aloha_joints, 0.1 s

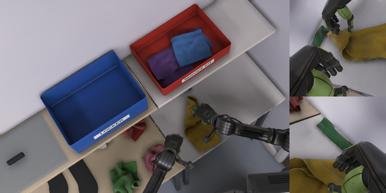R joints 24 23 -44 101 2 -61 41, 532 -92 59, 24 4 -97, 96 16 24, 31, tips 15 24 124, 21 70 125, 4 70 126, -13 71 122, -27 72 109. L joints 55 44 -77 107 53 -45 14, 462 76 92, 5 -6 -100, -63 77 -8, 29, tips 15 -25 124, 21 -69 125, 4 -69 125, -13 -69 122, -28 -71 109. Torso joints 468. Base. Camera 50 321 1932, 36 -13 -92, -55 -83 -10
[0.958, 0.765, -1.340, 1.867, 0.930, -0.792, 0.251, 0.31, 0.015, -0.025, 0.124, 0.021, -0.069, 0.125, 0.004, -0.069, 0.125, -0.013, -0.069, 0.122, -0.028, -0.071, 0.109, 0.423, 0.406, -0.768, 1.762, 0.030, -1.063, 0.722, 0.33, 0.015, 0.024, 0.124, 0.021, 0.070, 0.125, 0.004, 0.070, 0.126, -0.013, 0.071, 0.122, -0.027, 0.072, 0.109, 0.468, 0.000, 0.000, 0.000]

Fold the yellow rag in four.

[0.958, 0.765, -1.340, 1.867, 0.930, -0.791, 0.251, 0.30, 0.015, -0.025, 0.124, 0.021, -0.070, 0.125, 0.004, -0.069, 0.125, -0.013, -0.069, 0.122, -0.028, -0.071, 0.109, 0.381, 0.351, -0.766, 1.742, -0.103, -1.070, 0.800, 0.33, 0.015, 0.024, 0.124, 0.021, 0.069, 0.125, 0.004, 0.070, 0.126, -0.013, 0.071, 0.122, -0.027, 0.072, 0.109, 0.468, 0.000, 0.000, 0.000]
